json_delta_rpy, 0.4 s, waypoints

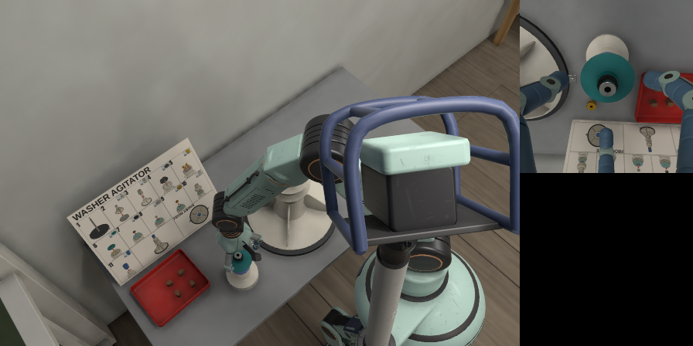R 340 274 189, 0 0 -100, 50 86 0, 88, tips 0 -52 147, 45 26 147, -45 26 147. Base. Camera -125 540 1463, 41 -33 -85, -69 -73 -5

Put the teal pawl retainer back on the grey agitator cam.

{"arm": {"position": {"x": -0.5, "y": 1.8, "z": -10.4}, "rotation": {"roll": 0.5, "pitch": -0.2, "yaw": 0.0}, "grip": 0.64, "thumb": {"thumb_x": 0.0, "thumb_y": -2.0, "thumb_z": 0.0}, "index": {"index_x": 1.1, "index_y": 0.6, "index_z": 0.0}, "middle": {"middle_x": -2.0, "middle_y": 1.0, "middle_z": 0.0}}, "base": {"forward": -0.6, "left": -0.2, "turn_left": 0.0}}
